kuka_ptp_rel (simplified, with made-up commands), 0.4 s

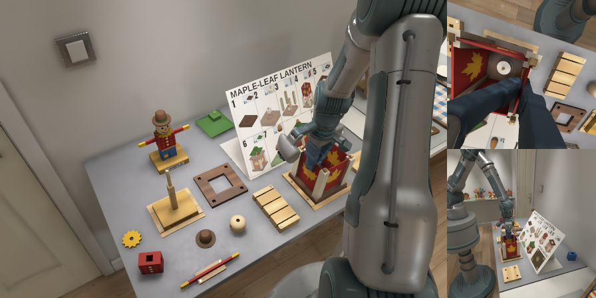R joints 45 38 116 1 26 -39, 379 -339 118, 1 0 -100, 12 99 0, 2. Torso joints 262. Base. Camera 39 240 852, 54 -41 -73, -61 -79 -1

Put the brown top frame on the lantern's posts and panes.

PTP_REL {A1 -0.01, A2 -0.03, A3 0.06, A4 -0.01, A5 -0.04, A6 0.01}
GRIP(14.0)
